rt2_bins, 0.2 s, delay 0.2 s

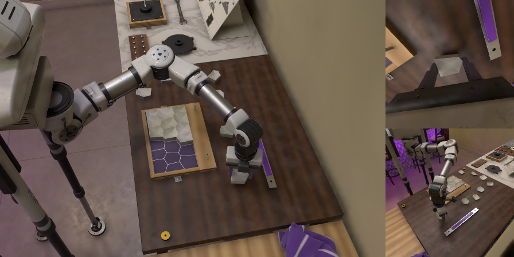R 792 -84 46, -1 0 -100, 98 -21 -1, 57. Base. Camera 574 -752 1154, 5 62 -78, 100 -8 0

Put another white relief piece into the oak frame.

0 112 140 135 126 127 65 145 128 128 128
